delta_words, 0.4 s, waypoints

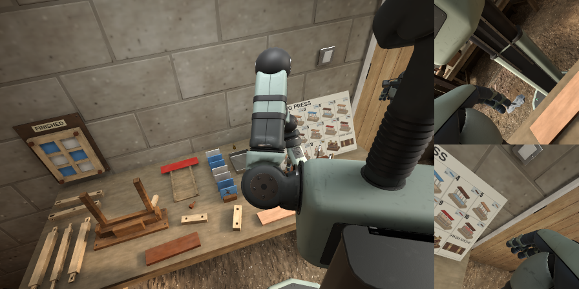R 594 452 744, 0 100 1, 23 -1 97, 81, tips 13 -10 103, 18 89 104, 3 90 105, -11 90 102. L 220 624 577, 1 100 0, -27 0 96, 63, tips 13 -1 105, 20 -78 105, 6 -77 105, -8 -34 55. Base. Camera 779, -7 61 79, 99 12 0

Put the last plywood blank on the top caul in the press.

R right 0 tipaway 0 L left 49 down 99 near 52 tipleft 1 close 1t500500500i500500500m500500500r500500500
